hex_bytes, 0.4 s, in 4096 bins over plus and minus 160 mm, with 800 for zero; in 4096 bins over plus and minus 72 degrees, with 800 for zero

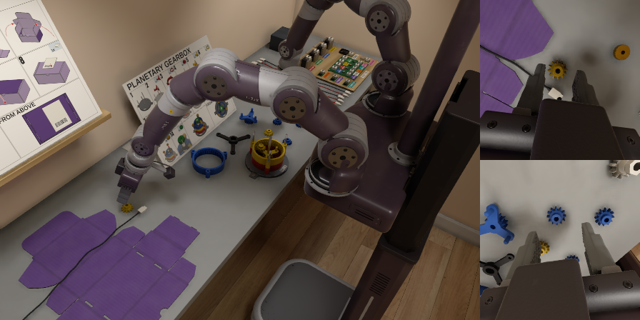R 217 863 1259, 1 100 0, 99 -1 13, 56. L -255 879 801, -34 94 6, 17 0 99, 38. Base. Camera 948, 5 67 74, 100 -7 0

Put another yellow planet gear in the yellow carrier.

80080080080080080066D7BE7FF986800800800AC6800800800
